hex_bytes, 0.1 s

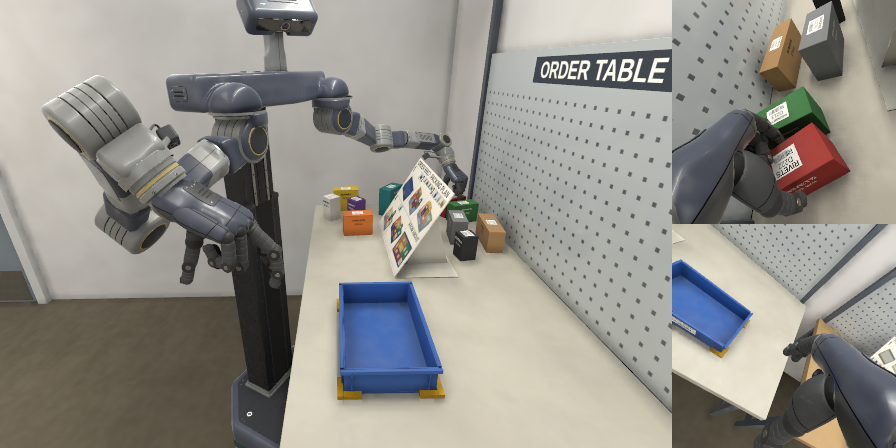R -145 250 411, 0 100 0, 100 0 0, 96, tips 15 -12 123, 23 106 124, 6 106 125, -10 40 67, -22 39 60. L 477 506 1426, 0 100 0, -45 0 89, 43, tips 15 -7 124, 15 -86 126, 6 -44 74, -10 -40 66, -21 -39 60. Base. Camera 1421, -1 40 92, 100 2 0

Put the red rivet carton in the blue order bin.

8008008008008008000008008008008008008008008008008008008008008008008067FF809800800800A3E8007A58007FF852800800800800800800800800800800800800800
